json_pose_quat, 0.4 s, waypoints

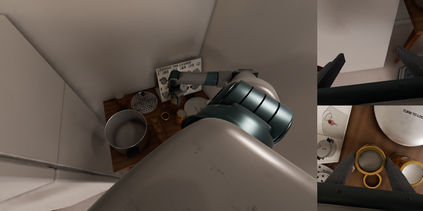R 404 -532 892, -4 -15 -99, -97 24 0, 72. L 315 373 920, 61 -27 -75, -40 -92 0, 128. Base. Head -44 56. Camera 103 -51 1634, 40 -39 -83, -70 -71 0
{"right": {"position": [0.404, -0.532, 0.892], "rotation": [0.063, 0.613, -0.786, 0.047], "gripper": 0.072}, "left": {"position": [0.315, 0.373, 0.920], "rotation": [0.072, 0.914, -0.193, 0.349], "gripper": 0.128}, "base": [0.000, 0.000, 0.000], "head": [-0.775, 0.974]}

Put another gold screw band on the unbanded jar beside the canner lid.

{"right": {"position": [0.403, -0.534, 0.882], "rotation": [0.007, 0.616, -0.788, 0.004], "gripper": 0.062}}
